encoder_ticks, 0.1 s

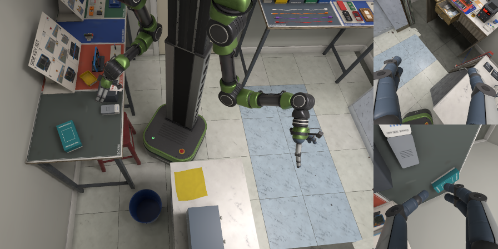R joints 2 -31 131 -32 -98 -26, 351 -312 166, 61 -22 -76, 72 55 42, 30, tips 0 -23 145, 12 24 146, -12 24 146. L joints 82 12 118 46 -91 89, 252 739 346, 20 61 -77, 97 -23 7, 126, tips 0 75 145, 12 -74 147, -12 -74 147. Torso joints 779. Base. Camera 856 377 1332, -44 -15 -89, -43 90 6
2066,1698,3543,1687,936,1751,30,0,-23,145,12,24,146,-12,24,146,2978,2184,3391,2574,1013,3066,126,0,75,145,12,-74,147,-12,-74,147,779,0,0,2048

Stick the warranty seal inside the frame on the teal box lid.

2056,1618,3611,1855,861,2066,29,0,-24,145,12,23,147,-12,23,146,2977,2184,3391,2574,1012,3066,126,0,75,145,12,-74,147,-12,-74,147,779,0,0,2048
